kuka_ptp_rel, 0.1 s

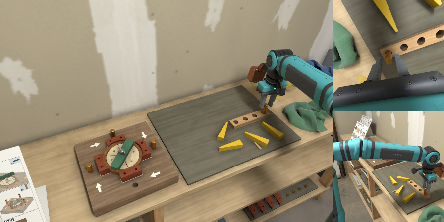R joints 0 -2 104 0 78 -9, 634 2 940, 0 0 -100, -16 99 0, 33. Camera -212 538 1710, 74 -8 -67, -11 -99 -1

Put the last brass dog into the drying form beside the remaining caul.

PTP_REL {A1 0.05, A2 -0.02, A3 0.04, A4 0.00, A5 0.07, A6 -0.04}
GRIP(0.0)
